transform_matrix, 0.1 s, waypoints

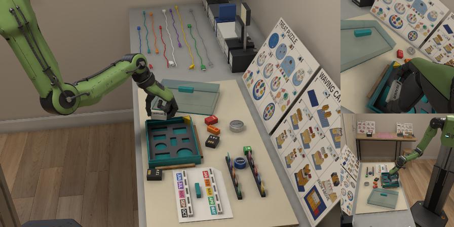R 455 -321 908, -13 10 -99, 74 -65 -17, 51, tips 15 13 124, 24 79 125, 6 79 125, -10 43 55. Base. Camera -444 -1300 1789, 58 60 -55, 69 -72 -5
matrix: 0.655 0.744 -0.131 0.455 0.756 -0.647 0.101 -0.321 -0.010 -0.166 -0.986 0.908; gripper: 0.051; thumb: 0.015 0.013 0.124; index: 0.024 0.079 0.125; middle: 0.006 0.079 0.125; ring: -0.010 0.043 0.055
base: 0.000 0.000 0.000

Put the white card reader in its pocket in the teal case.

matrix: 0.646 0.752 -0.128 0.455 0.763 -0.640 0.093 -0.320 -0.012 -0.158 -0.987 0.887; gripper: 0.037; thumb: 0.016 0.027 0.122; index: 0.023 0.071 0.124; middle: 0.006 0.071 0.123; ring: -0.010 0.043 0.056
base: 0.000 0.000 0.001
